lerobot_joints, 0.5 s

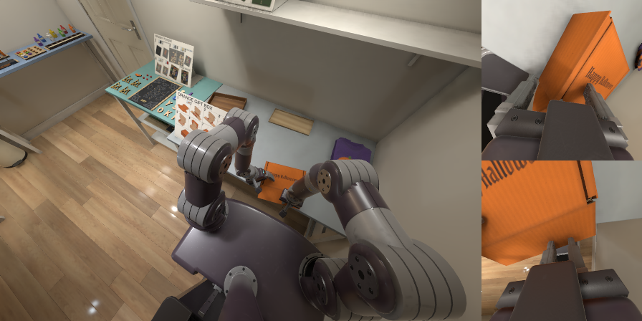R joints -30 12 77 83 131 -5 -103, 314 -56 67, 11 -1 -99, 4 -100 1, 26. L joints 0 24 74 87 -49 -35 84, 363 95 60, 32 -43 -84, 51 -67 54, 94. Torso joints 806. Base. Camera -2 34 866, 45 25 -86, 49 -87 0
{"right_j1.pos": -30.2, "right_j2.pos": 12.4, "right_j3.pos": 76.8, "right_j4.pos": 82.6, "right_j5.pos": 130.7, "right_j6.pos": -4.6, "right_j7.pos": -103.0, "right_grip.pos": 27, "left_j1.pos": 0.5, "left_j2.pos": 23.5, "left_j3.pos": 73.6, "left_j4.pos": 87.2, "left_j5.pos": -48.6, "left_j6.pos": -35.2, "left_j7.pos": 84.1, "left_grip.pos": 100, "t1.pos": 805.9, "forward.pos": 0.0, "left.pos": 0.0, "turn_left.pos": 0.0}

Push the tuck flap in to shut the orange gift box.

{"right_j1.pos": -34.2, "right_j2.pos": 16.4, "right_j3.pos": 76.5, "right_j4.pos": 80.6, "right_j5.pos": 128.6, "right_j6.pos": 5.0, "right_j7.pos": -102.4, "right_grip.pos": 0, "left_j1.pos": -0.6, "left_j2.pos": 24.4, "left_j3.pos": 72.8, "left_j4.pos": 86.5, "left_j5.pos": -48.1, "left_j6.pos": -33.1, "left_j7.pos": 85.0, "left_grip.pos": 100, "t1.pos": 805.1, "forward.pos": 0.0, "left.pos": 0.0, "turn_left.pos": 0.0}
